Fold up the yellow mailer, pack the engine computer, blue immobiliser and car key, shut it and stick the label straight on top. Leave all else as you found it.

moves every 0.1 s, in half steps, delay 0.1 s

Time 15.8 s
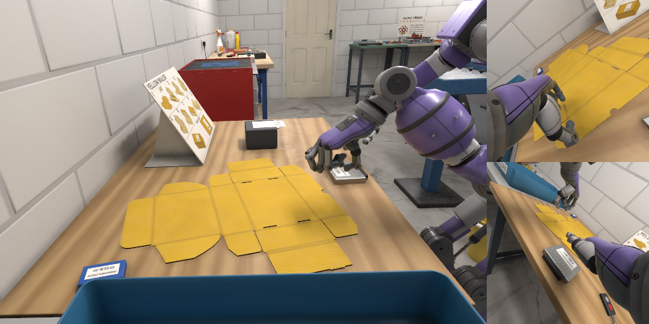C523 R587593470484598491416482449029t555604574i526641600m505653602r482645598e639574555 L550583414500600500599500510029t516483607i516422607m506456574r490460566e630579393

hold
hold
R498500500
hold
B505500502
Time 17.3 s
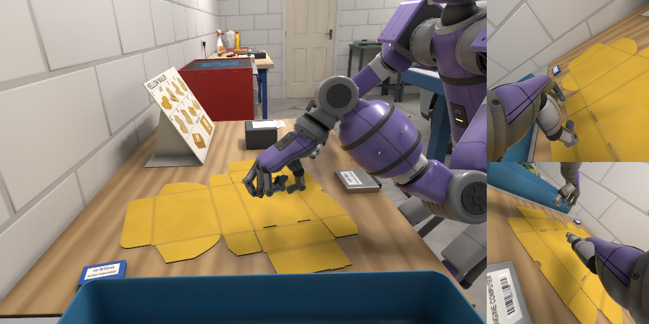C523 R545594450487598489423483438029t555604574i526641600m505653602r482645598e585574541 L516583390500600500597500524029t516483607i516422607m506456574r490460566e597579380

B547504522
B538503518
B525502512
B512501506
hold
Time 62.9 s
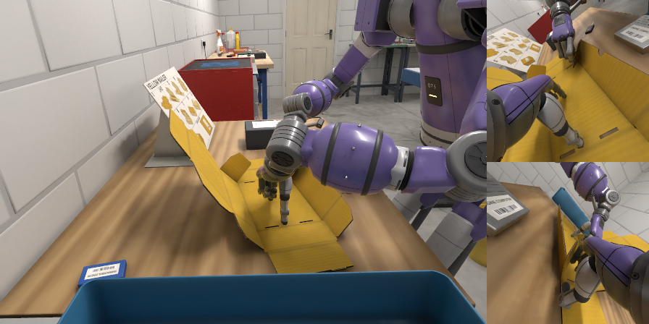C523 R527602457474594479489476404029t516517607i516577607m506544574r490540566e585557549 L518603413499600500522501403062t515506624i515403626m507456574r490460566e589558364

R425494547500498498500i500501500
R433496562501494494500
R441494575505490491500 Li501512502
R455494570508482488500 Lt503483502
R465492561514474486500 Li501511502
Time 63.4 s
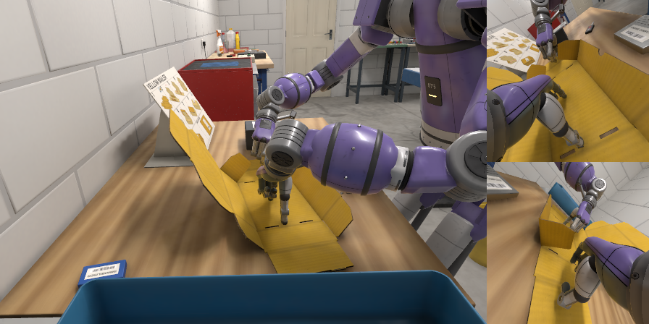C523 R511601472479596480494478403029t516517607i516577607m506544574r490540566e576550552 L518603413499600500522501403062t515506624i515403626m507456574r490460566e589558364

R472492549515470483500
R473494547515468483500
R481510544505472481500
R489528534492476479500 Lt503483502i501511502
R497528519491486485500
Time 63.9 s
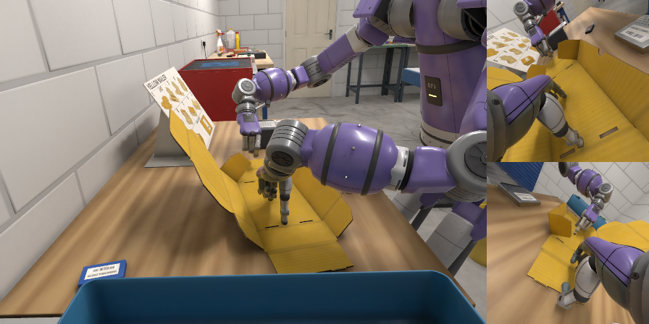C523 R506600484496599486515486402029t516517607i516578607m506544574r490540566e564546548 L518603413499600500522501403062t515506624i515402626m507456574r490460566e589558364

R497514507497494492500
hold
hold
R500514498498502500500 Li501510501
R504522497 Lt503482502
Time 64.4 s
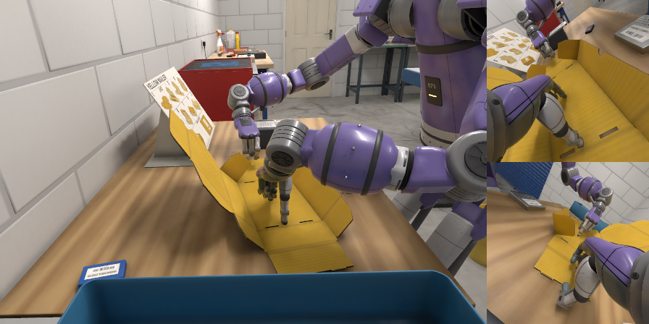C523 R506603487504598482520481404029t516517607i516578607m506544574r490540566e562547544 L518603413499600500522501403062t515506624i515402626m507456574r490460566e589558364

R505520493498500498500
R502510489
R502506486
R501506484500500500500
R503506481
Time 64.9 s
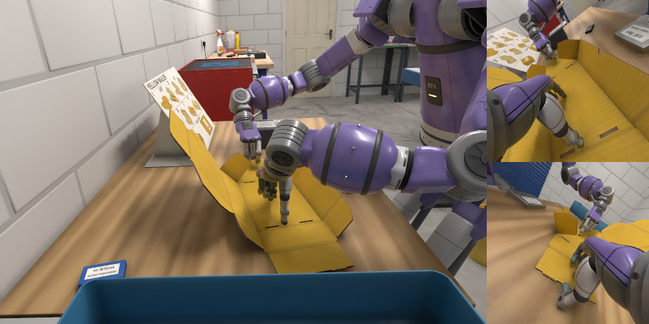C523 R507606485504598480520480404030t516516607i516578607m506544574r490540566e563549543 L518603413499600500522500403062t515506624i515402625m507456574r490460566e589558364

R503506479498500498500t500501500
R503502481493500497500
R503500483489498498500t500504499
R504494485487498496500t499506498
R504490485485500496500 Lt503481502i500509502
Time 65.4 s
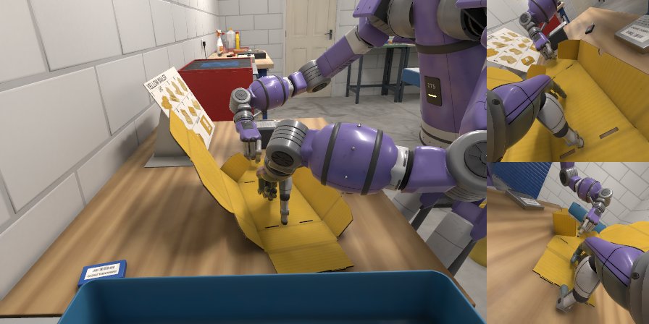C523 R507605484504597477520477405034t517512609i516578607m506544574r490540566e563549543 L518603413499600500522501403062t515507624i515402625m507456574r490460566e589558364

R503484483485500496500t499508497
R503480481487498496500t499509496
R503480479487498496500t499509495
R502480477487498496500t499510495 Lt504481502
R504480475485498496500t498509495 Li501506501
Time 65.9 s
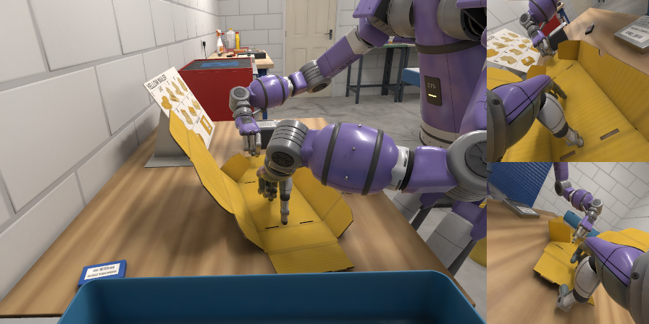C523 R507601484506595469519469407033t517513609i516578607m506544574r490540566e563549543 L518603413499600501522501402060t515505624i515404626m507456574r490460566e589558363

R504482473487498496500t498508495 Li501504501
R505486471489500496500
R507490468t498503498 Lt502484502i501501500
R507492466 Li501499500
R505496469t499498500 Lt502486502i501498500
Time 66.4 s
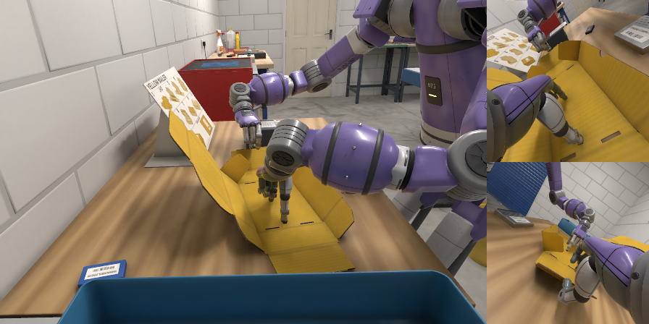C523 R508593480507592461518461410023t516523604i516578607m506544574r490540566e564549544 L518603413499600500522501403056t516502625i515407626m507456574r490460566e589558363

R499504492502498500500t499496501 Li501498500
R493512517508498501500t499495502 Lt502488501i502497499
R490524528510498500500t500494502 Lt502489501i502497499
R490530528510500500500 Lt501490501i501496499
R494538523512500502500e496494503 Lt501491501i501496499
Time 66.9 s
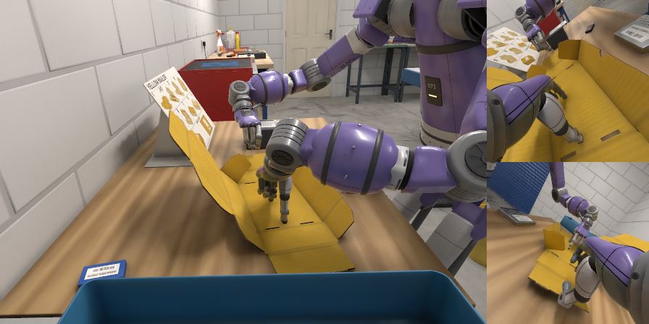C523 R508595482507594466519466408028t515518606i516578607m506544574r490540566e563548544 L518603413499600500523500403055t516500625i516405626m507456574r490460566e589558363

R494542515512500502500t501499500 Lt501492501
R495542505512500502500 Lt500493500i500495499
R497540496511500502500 Lt500494500i501494499
R497526496 Lt500495500
Lt500495501i501494499
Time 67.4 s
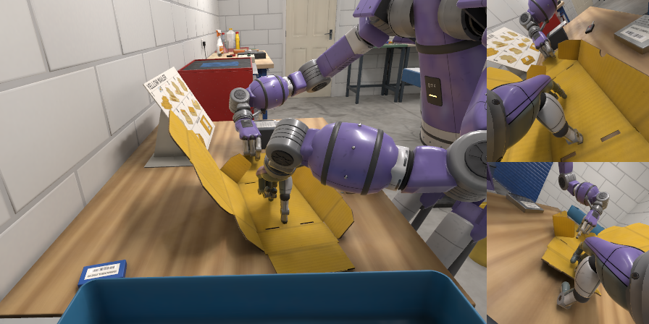C523 R507604485505597475520475405029t516517607i516578607m506544574r490540566e563549543 L518603413499600500523500403056t516501625i515404625m507456574r490460566e589558363

Lt500495501
hold
R497502496 Lt500495501i500498500
R500502488
R502500477 Lt500496501
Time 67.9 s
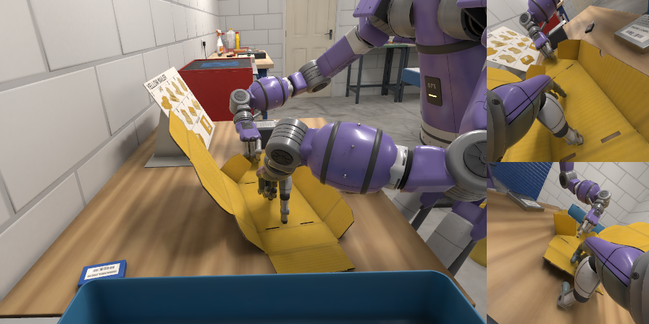C523 R507605485505597476520475405029t516517607i516578607m506544574r490540566e563549543 L518603413499600499522499403059t515503625i516400625m507456574r490460566e589558364

R503498471
R501492471 Lt500497501i500499500
R500478478494500499500
R499462482489500498500
R501450482485500496500 Lt500498500i500499499
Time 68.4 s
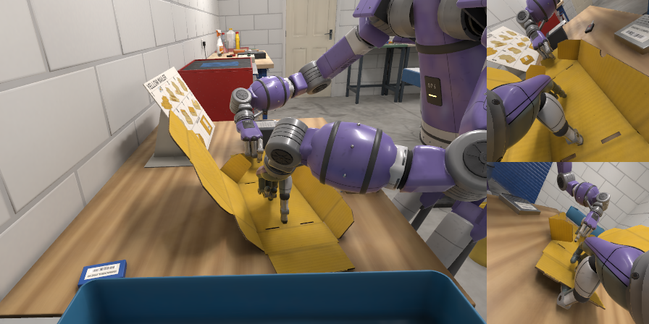C523 R508603479505597474520474405029t516517607i516578607m506544574r490540566e563550542 L518603413499600499523499403059t515503625i515401626m507456574r490460566e589558364

R502440477485500496500
R505434469483500495500
R506432461481500495500t500499500 Li500499499
R508438448479500495500e495500497 Li500500499
R508444440481500495500 Lt500498501
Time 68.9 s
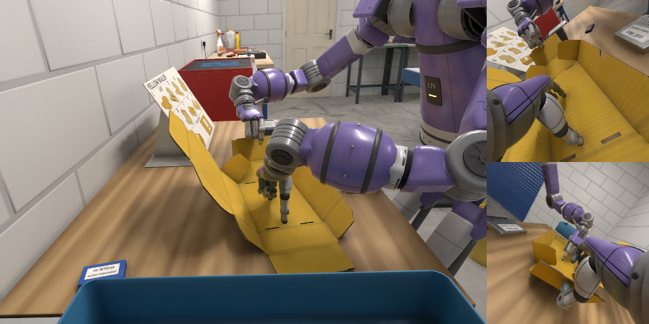C523 R510587471508592461519460410030t516516607i516578607m506544574r490540566e563549543 L518603413499600499522499403060t515504624i515401625m507456574r490460566e589558364

R511448429481500495500 Lt500497501
R513456421481500495500t499501500 Li500500501
R514472416481500495500 Li500500501
R514486416479500495500
R513508423475500494500 Lt500498500i500501501
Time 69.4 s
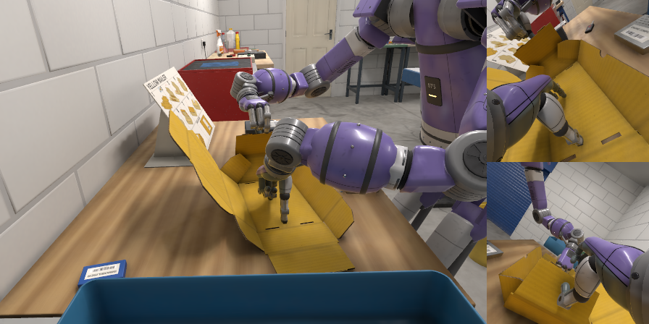C523 R514574453511583446517445418030t516516607i516578607m506544574r490540566e561552538 L518603414499600499522499403060t515504625i515401625m507456574r490460566e589558364

R511528433470500493500
R508542452473500494500
R503548471481502495500
R501544482
R500534488502500500500t501497500
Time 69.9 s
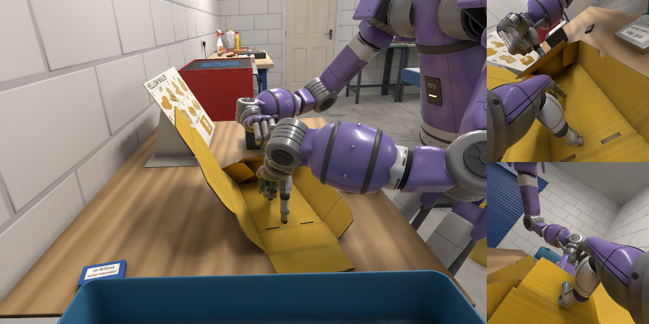C523 R517579437515568428513427433026t515520606i516578607m506544574r490540566e564562525 L518603414499600499522500403060t515504624i515401626m507456574r490460566e589558364

R498506498508500501500e493490509
R494476513510500500500t501492501e488480528 Li501501500
R491454530515500504500t501492500 Lt501498501
R489452542523500504500
R485462555527500506500 Lt501497501
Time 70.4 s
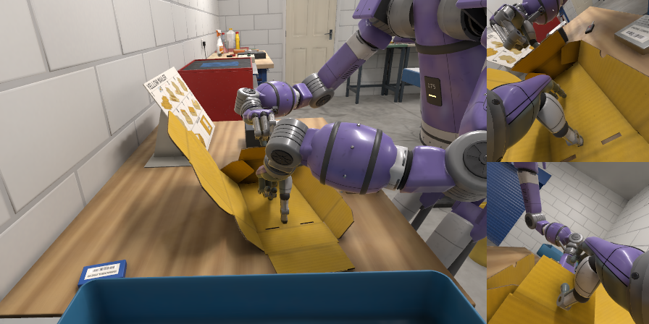C523 R516574440513575436515434426031t516515607i516578607m506544574r490540566e563559529 L518603414499600500522500403061t515504625i515401625m507456574r490460566e589558364

R483474568529500505500
R480484574529500505500t500501499
R481486570531498505500t500502499 L505530495
R488480538534498507500 L505502495t500498500
R496470503532500507500 L505472495i500502500
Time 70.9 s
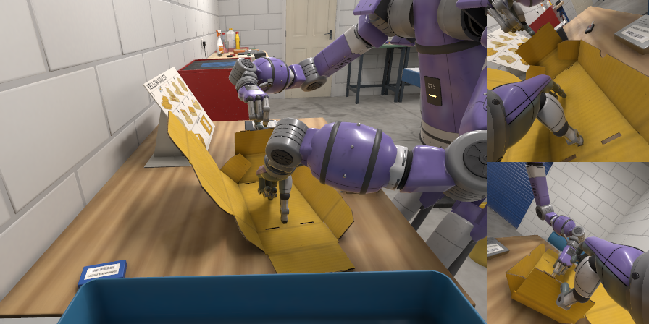C523 R512569459509591458518457411030t516516607i516578607m506544574r490540566e559547541 L519603413500600499522499403060t515503625i515401625m507456574r490460566e589558364

R500476490521500505500 L502466498
Lt500502500i501500500
Lt500503500i500499500
Li500499500
hold
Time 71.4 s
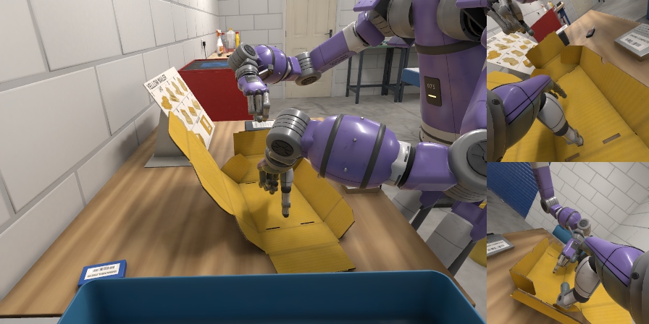C523 R512565458506595470519469407029t516516607i516578607m506544574r490540566e555542542 L519598413500600500522500403060t515504625i515402625m507456574r490460566e589557362

hold
R502502500
R504502499
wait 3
Rt500500501i500501502
Rt501496508i500507510m500501511r500499505
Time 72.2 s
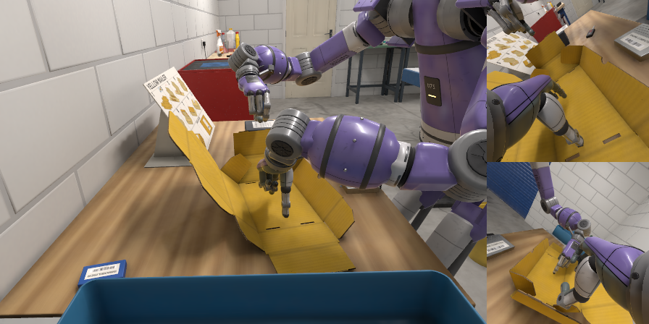C523 R513565458506595470519469407030t516516607i516578608m506544574r490540566e555542542 L519598413500600500522500403061t515505625i515402625m507456574r490460566e589557362

Rt502487515i502517516m499510532r499501524
Rt498478514i503521513m498538546r497527550
Rt499478508i505515506m498559536r497555548
Rt499486502m499542516r498562525
Rt499494499i502504499m500524501r500535505
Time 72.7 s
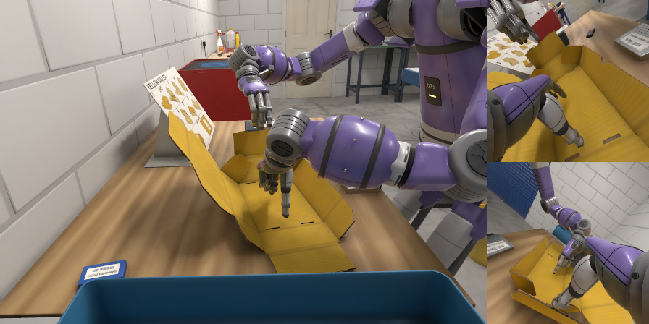C523 R513565458506595470519469407090t516492624i520603625m504591626r487579623e555542542 L519598413500600500522500403061t515505625i515402625m507456574r490460566e589557362

Rt499498499m500510499r501516498
Rr500507499
hold
hold
hold
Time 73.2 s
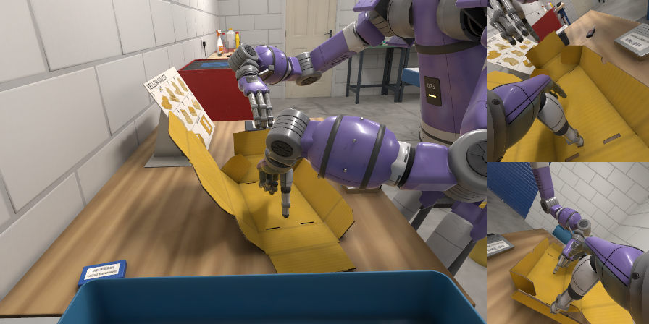C523 R513565458506595470519469407096t515488623i521606624m504606625r487607622e555542542 L519598413500600500522500403061t515505625i515402625m507456574r490460566e589557362

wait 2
R499500472515500506500t500507502i500493502m500497500r500497500 L502486465505496503500t500498500i500504500
R499500443528500510500m500495500r500495500 L505474432510492509500t500493500i500509498
R498500425535500512500m500495500 L508470412510490511500t500491497i500512491
R498508429532502511500t500501500i500499500m501500500r500496500e449480436 L508476415510492509500t500491493i500513485
R500530437526502508500t500510502i500496501m500498501r500497500 L505486418507490507500t500490487i501510485
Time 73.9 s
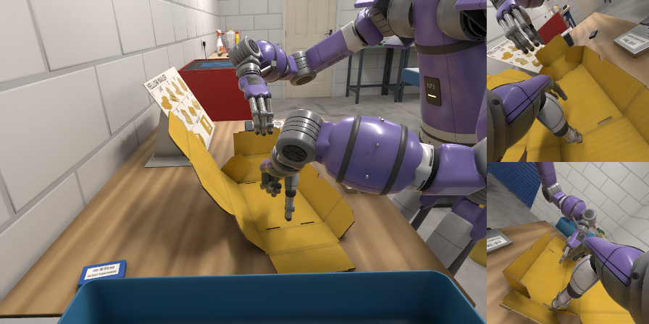C523 R512566449501599486521486403091t515494625i521599626m504601625r487602622e548540534 L520594402495600505527506404049t515498624i515413622m507456574r490460566e595556356

R499554445517500503500t500501500i500499500m500497500r500499500 L505502418507486505500t501489485i500503493
R502576451508500501500t500508501i500497501r500499500 L505518418505484505500t500495491i500501497
R502590453504500497500t500518501i500491501m500495500 L504526414503484506500t500499498
R503598457t500496499i500501499m500499500 L502528416501484504500t500495500i501506498m500500499r500500499
R502598461500500498500m500501500 L502528416501482504500t500498498i500501500m499500500r500499500
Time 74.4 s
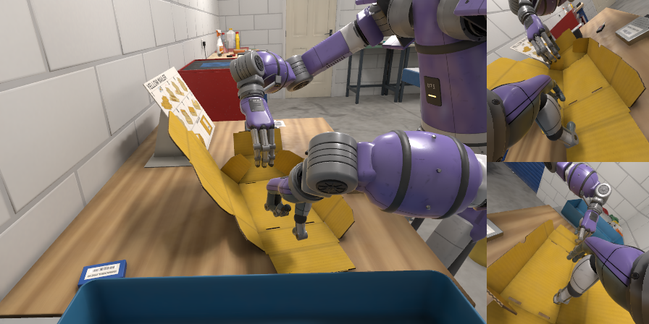C523 R512581435499600500520501402075t515506626i521594627m504598625r487599622e543544519 L521595380489599510537513408032t516486609i516422608m507456574r490460566e605553348

R504590473 L497526423503484504500t500495498i501505499m500500499r500500499
R503580483 L488526429502484502500t500501498i500497500m500500501r500500501
R501560494i500501500 L463518447500484502500
R500540498 L438514466500484500500
R500528502 L422510481500486500500
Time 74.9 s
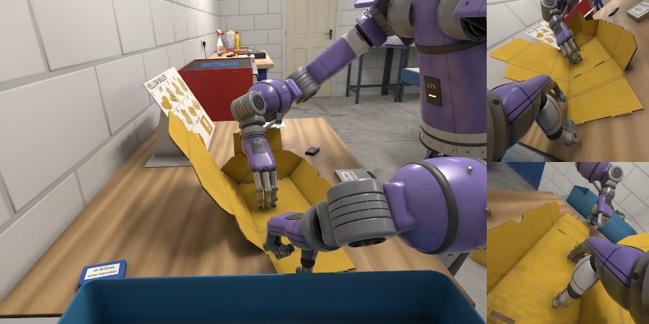C523 R512602429500600501520501402087t515496624i521598625m504598625r487599622e547551511 L519601362485598510549516414027t516482607i517425607m506456574r490460566e605552347

R501532504 L418510485498488500500
R499534506m498504501 L446506491498492500500
Rm498505502 L477502496
Rt499503501m497506502
Rm497507502
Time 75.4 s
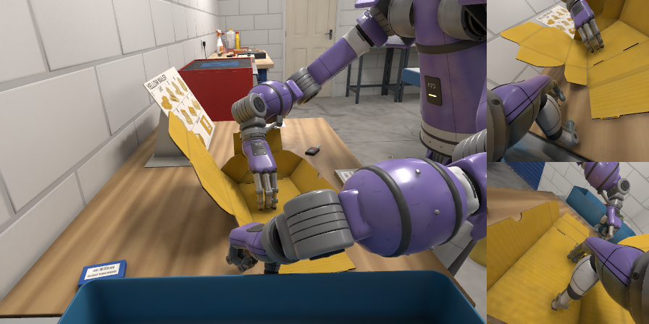C523 R512602428499600499520499402088t516493624i521598625m505595624r487599622e547552511 L503603358484598508558516420029t516483607i516422607m506456575r490460567e590550353

Rt499504501
Rm497509503
L496500499
R499534508t498504501m496510503 L494500499
Rt498504500m496511502
Rt498504500
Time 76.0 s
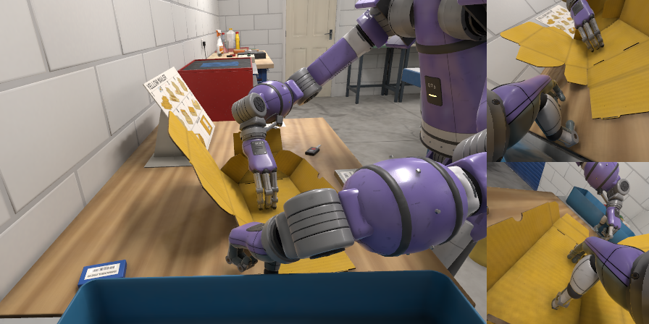C523 R512602428499600498521498402088t516494624i521598625m505595625r487599622e547552511 L503603358484598508558516420029t516483607i516422607m506456575r490460567e590550353

Rt498504500m496512501
Rt498505501
Rm495513501 L489502506502504498500
L478504526507516491500
Rm495514501 L486506539509520492500
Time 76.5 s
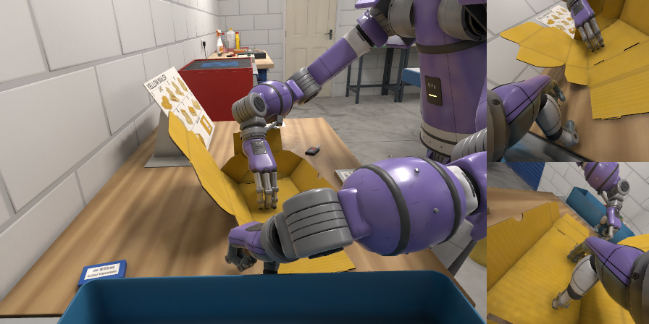C523 R512602428499600498520498402088t515495624i521598625m505596625r487599622e547552511 L503603358484598508557516420029t516483607i516422607m506456575r490460567e589550353

L519508539509514503500
L556510529504504513500
L572508529500498522500
Rm499508500 L571508535496496523500i500501501
Rt499511502i500495501m501498501 L564508546493496519500e613522483
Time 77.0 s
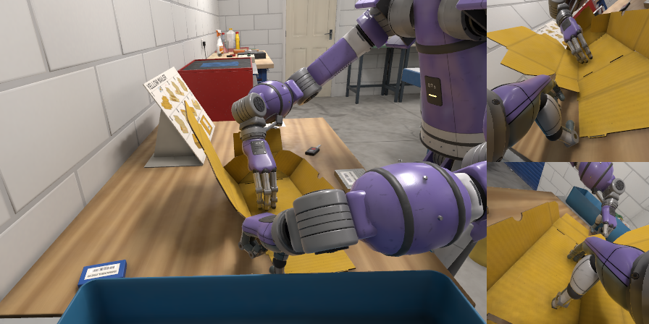C523 R512602428499600498520498402091t516494624i521598625m502603625r487599622e547552511 L509604367479597514549523416030t516483607i516422607m506456575r490460567e598555353

Rt499522502i500489502m502492501 L547502553492496515500
Rt500533501i500483502m502487501 L532498560495498509500
Rt500538500i499482501m502486501 L514496562499500504500
L495496566
Rt500527499i500487500m500493500 L480498562
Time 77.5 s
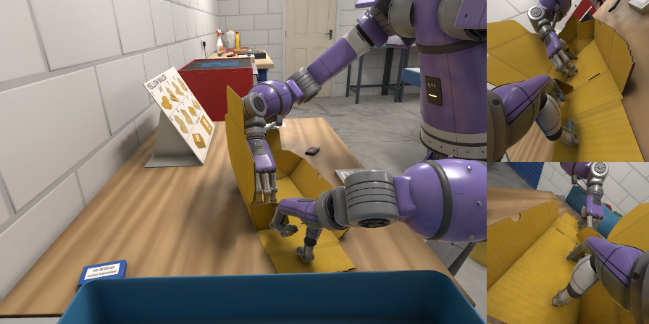C523 R512602428499600499520499402085t516498625i521594626m503602625r487599622e547552511 L521604379468594509548524416029t516483607i516423608m506456575r490460567e618559351

Rt500515500i500494500m500497500 L474496549
Rt500504500i500499500 L489496530
Rt500498500i500503500m500502500 L524492498i500499499
Rt500495500i500504500m500503500 L553492465
Rt499492500i500506500 L564494433501502496500
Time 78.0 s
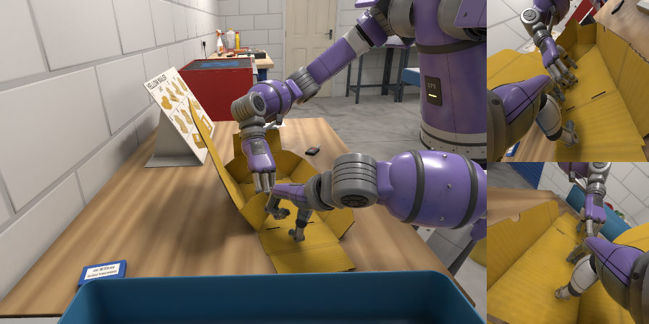C523 R512602428499600500520500402066t516510626i521589626m504593625r487599622e546551510 L520602391468594509548524416029t516483607i516423608m506456575r490460567e617561354

Rt500491500i501507500m500503500 L566498420503502495500
Rt500490499i501508499 L572504419502500498500
Rt499489499i501509499 L582508430498500502500
L587508441
Rt500491499i500503499 L593510464498498502500
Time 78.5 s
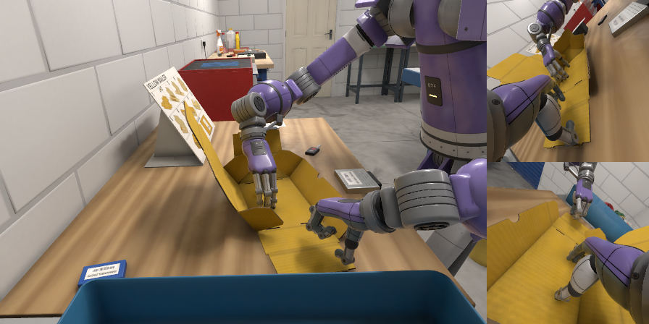C523 R512602427499600501520501402073t515507626i521594626m504596625r487599622e546551510 L540602372468594510548525416029t516483607i516422607m506456575r490460567e636551344

Rt500490499 L598512492
Rm500502501 L587512522
L557510551
L509508553
L461506531
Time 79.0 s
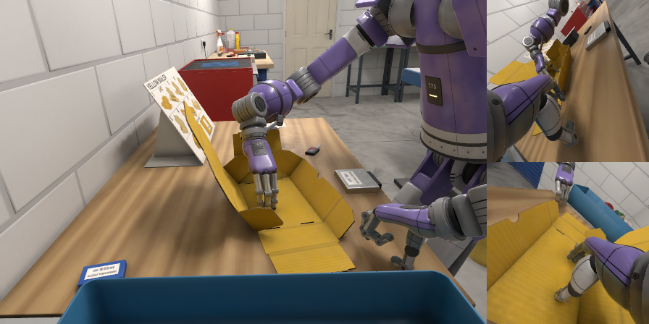C523 R512602427498600501520501402075t515507626i521597625m504596625r487599622e546551510 L561603371466594509548525416029t516483607i516422607m506456575r490460567e657544346

L428504508
L419502501500502498500i500500501
L425500511502502498500
L429500522502500498500
L439498535
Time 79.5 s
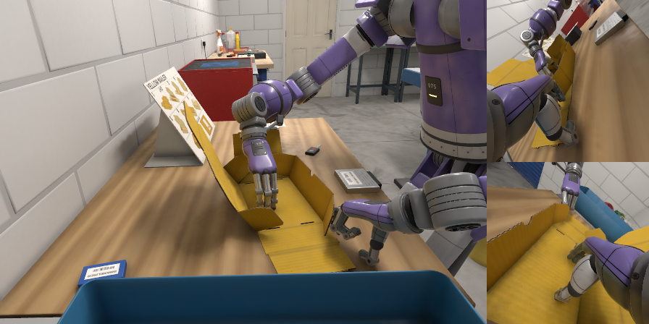C523 R512602427498600500520501402075t515507626i521597625m504596625r487599622e546551510 L549604377467594509548524416029t516483607i516422608m506456575r490460567e643550346

L449498547498498500500
L466498554
L482496564
L491494558i500500499
L493494542
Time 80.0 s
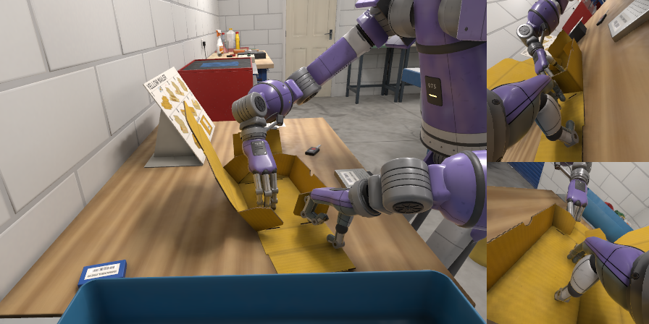C523 R512602427498600500520501402075t515507626i521597625m504596625r487599622e546551510 L537604388467594509548524416029t516483607i516423608m506456575r490460567e633557349

L484494511e488510510
L468492469502502498500
L462492431501504496500
L471494412501508492500
L484494414498514488500
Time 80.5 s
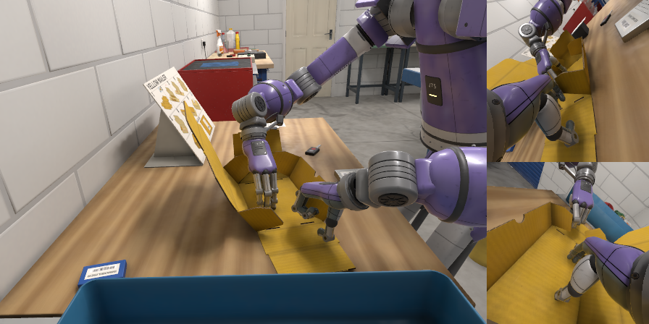C523 R512602427498600500520501402075t515507626i521597625m504596625r487599622e547551510 L532601388469595510547524415029t516483607i516423607m506456575r490460567e627557349

L489492425495522483500
L494492438492530479500
L495494444492532477500
L498502450499530480500
L502522461509526482500
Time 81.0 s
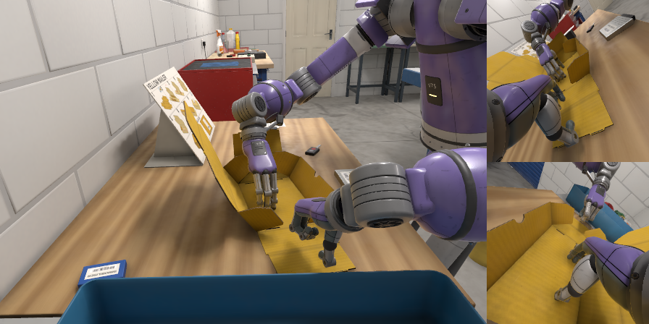C523 R512602427498600500520501402075t515507626i521597625m504596625r487599622e547551510 L531599369485598510531515406029t516483607i516423607m506456575r490460567e614551344

L504530473514518488500
L500520490509508494500
hold
L498502502500500498500
hold
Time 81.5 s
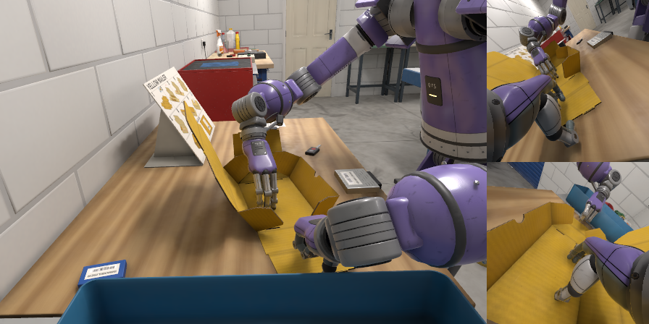C523 R512602427498600500520501402075t515507626i521597625m504596625r487599622e547551510 L532603363496598519520520404029t516483607i516423607m506456575r490460567e604550346

L498508500498500498500
L496518503494500499500
L497524507491500497500
L496518511
L494508513
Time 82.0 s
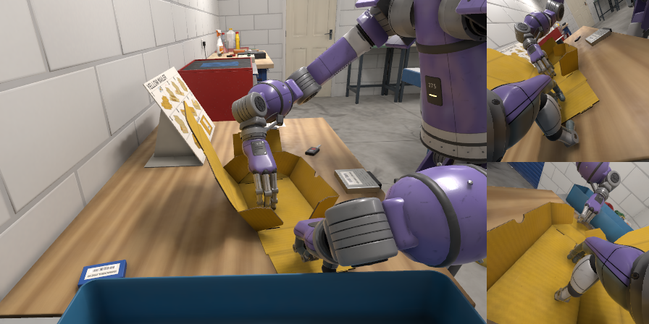C523 R512602427498600500520501402075t515507626i521597625m504596625r487599622e547551510 L532606364497599516520516403029t516483607i516423607m506456575r490460567e604551347

L494504515
L494504515
L494504515502500500500
L494502513504500501500
L496498511509500503500
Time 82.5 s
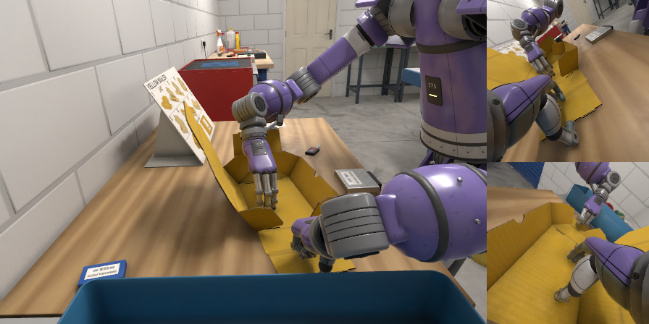C523 R512602427498600500520501402075t515507626i521597625m504596625r487599622e547551510 L531606367497599514520515403030t516484607i516423607m506456575r490460567e604551347

L495494509512500502500
L495488507512500502500
L495482507512500502500t501497499
L495480509515500504500
L495480507519500503500t500497499
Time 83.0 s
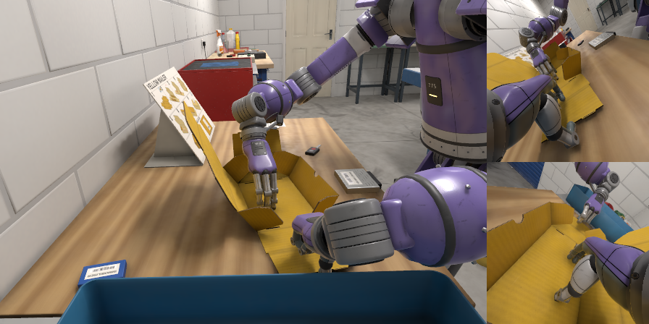C523 R512602427498600500520501402076t515505626i521597625m504594625r487599622e547551510 L531604368495597523520523405031t516485608i516423607m506456575r490460567e604552348

L495478509521500503500t499496498
L493480509519500503500
L494480513515500504500
L494482515511500502500
L493482519508500501500t499498499
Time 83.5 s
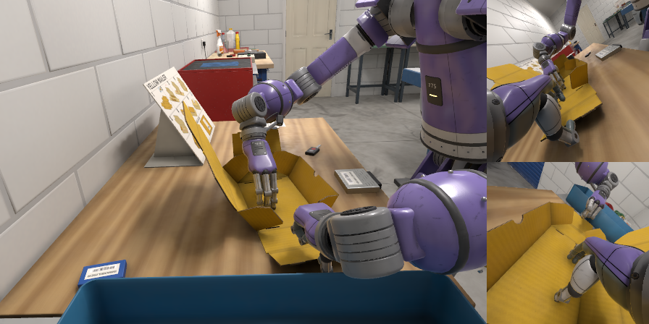C523 R512602427498600500520501402076t515505626i521597625m504594625r487599622e547551510 L531598369492593537519538409029t517483607i516423607m506456575r490460567e604552348

L491484522t499498499
L492484526
L494490515500500498500
L499498492496500499500
L502510473491500497500t499500500
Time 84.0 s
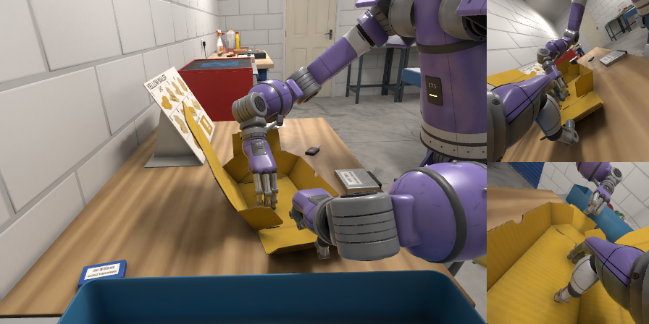C523 R512602427498600500520501402076t515505626i521597625m504594625r487599622e547551510 L530593372492592539519540410028t516482606i516423607m506456575r490460567e605552348

L503522467488500498500
L502534473487500496500t500501500
L501540480485500496500t501502501
L498544490481500497500
L496544501479500495500
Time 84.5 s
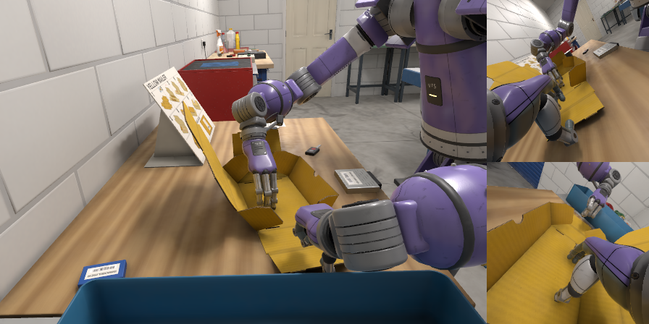C523 R512602427498600500520501402076t515505626i521597625m504594625r487599622e547551510 L532599366494595529520530407028t516482606i516423607m506456575r490460567e604551347

L495536507481500495500
hold
L496506501
hold
hold
